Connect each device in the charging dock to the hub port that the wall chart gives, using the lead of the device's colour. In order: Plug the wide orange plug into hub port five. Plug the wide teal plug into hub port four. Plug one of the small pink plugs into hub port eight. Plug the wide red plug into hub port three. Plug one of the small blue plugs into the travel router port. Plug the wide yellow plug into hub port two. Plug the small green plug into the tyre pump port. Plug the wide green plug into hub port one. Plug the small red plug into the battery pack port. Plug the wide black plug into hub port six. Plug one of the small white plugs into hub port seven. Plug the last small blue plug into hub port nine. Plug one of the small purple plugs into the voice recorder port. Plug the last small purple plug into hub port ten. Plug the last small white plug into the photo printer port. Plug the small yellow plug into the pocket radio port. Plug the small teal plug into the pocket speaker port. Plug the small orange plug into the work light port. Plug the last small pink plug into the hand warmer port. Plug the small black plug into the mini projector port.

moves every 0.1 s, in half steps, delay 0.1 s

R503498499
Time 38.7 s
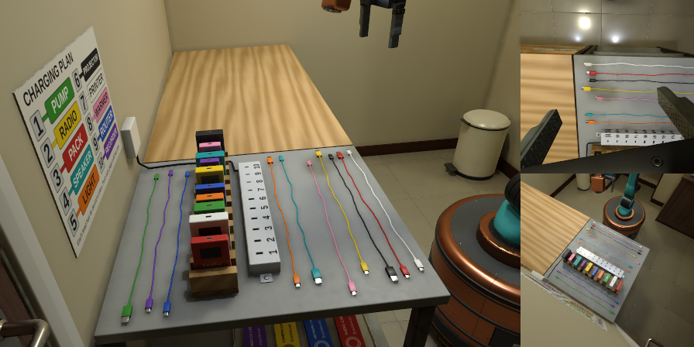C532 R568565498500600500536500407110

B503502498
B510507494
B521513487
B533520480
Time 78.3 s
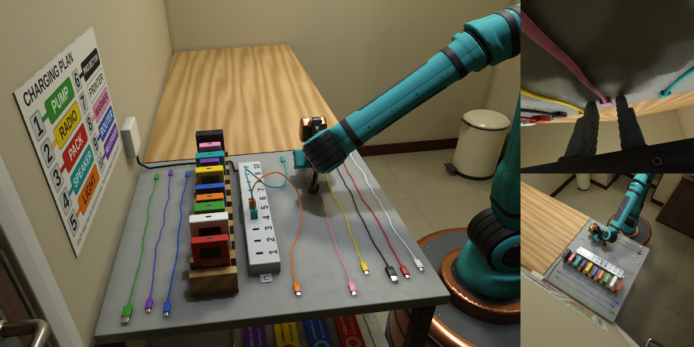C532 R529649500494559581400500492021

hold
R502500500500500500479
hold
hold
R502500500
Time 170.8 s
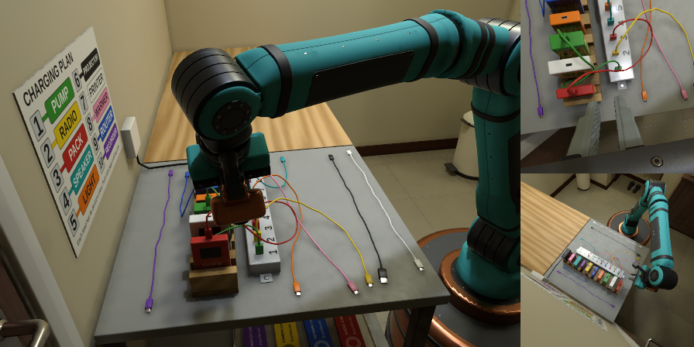C532 R493598385506595529597488520018

R665552534415482464500
R659570532418484467500
R653584531419486471500
R649592533421486472500
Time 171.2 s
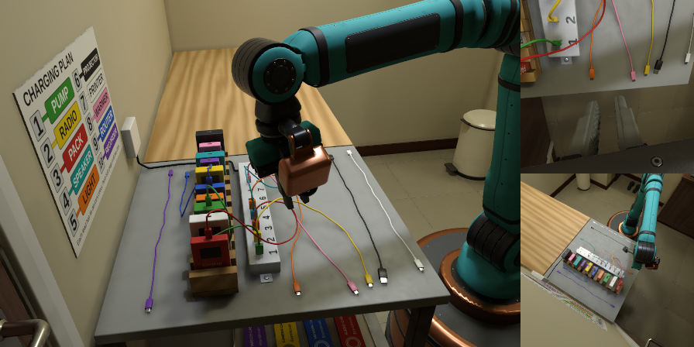C532 R518607390523597488592483536018

R648596534420486475500
R644596535420488478500
R639596534423490480500
R630594532430492483500
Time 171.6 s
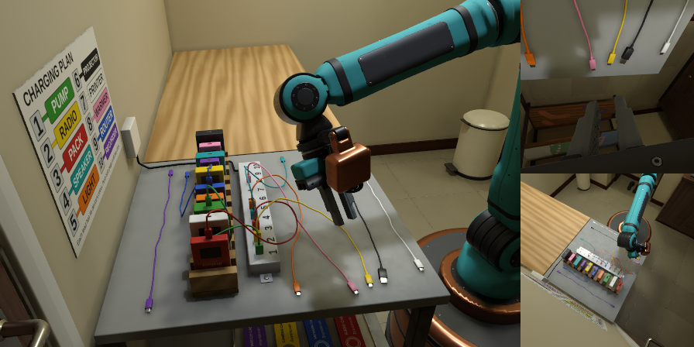C532 R537620394535583456587488548018

R609590527441494487500
R583584521455494490500
R554570514471496494500
R531554507
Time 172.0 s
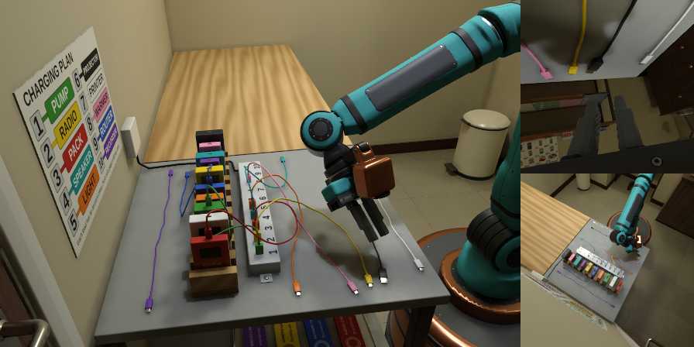C532 R554636399543561433585499553018

R514534504494500499500
hold
hold
hold
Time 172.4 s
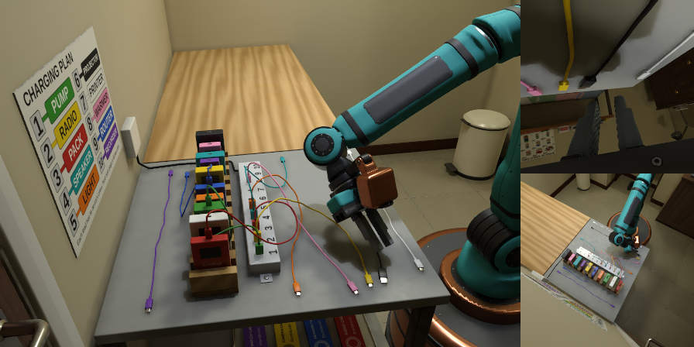C532 R556640399543559431585500553018

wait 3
R501498498
hold
hold
R500500500502504501506
R500500500502510501500
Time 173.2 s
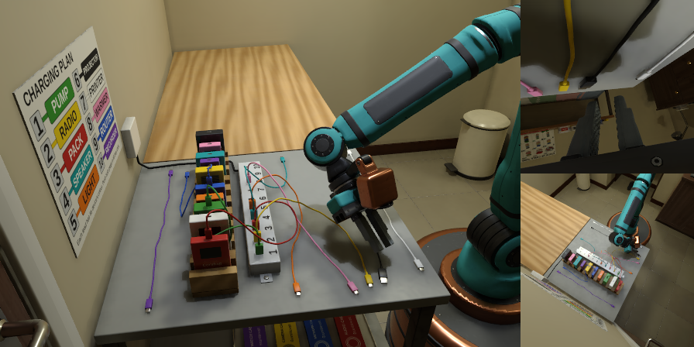C532 R556640399543559431585500553018

R500500500505522503500
R500498500505534503500
R500500500507548504500
R500498500505556503500
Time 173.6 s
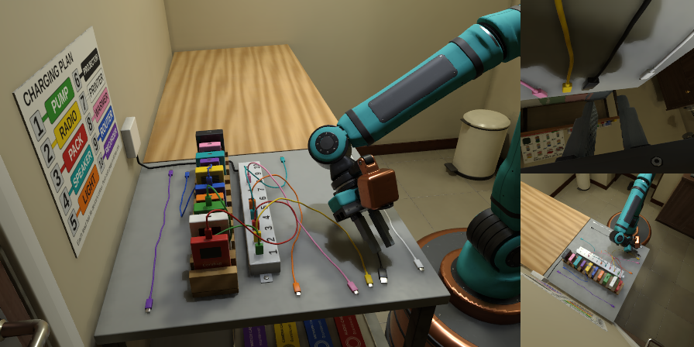C532 R556641399534561428590500543024

R500498500503562503500
R500498500499564502500
R500498502496560501500
R498498502492554501500
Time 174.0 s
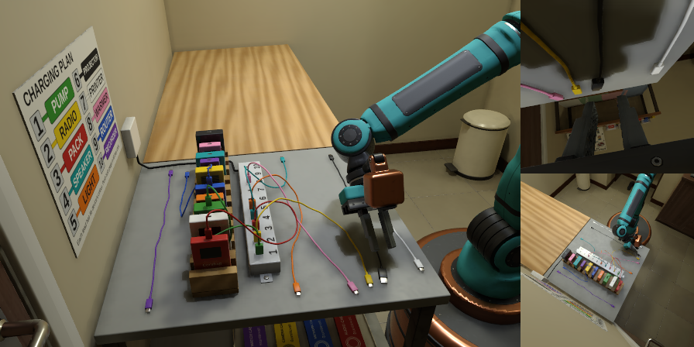C532 R555641398509562422599500512024

R498498502492540501500
R500500502494528500500
R500500502496516500500
hold
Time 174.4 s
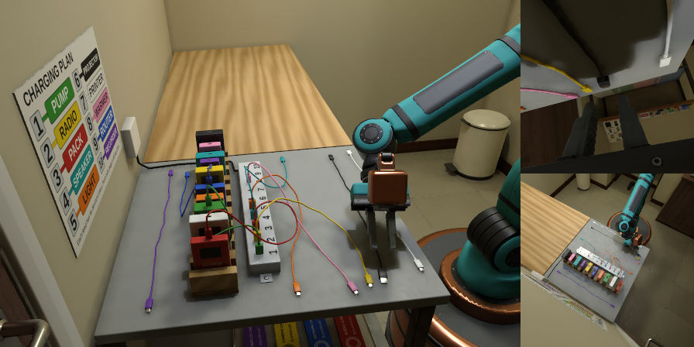C532 R555641399492559420600500490024

hold
R502498500
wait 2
R501504494
R500510484
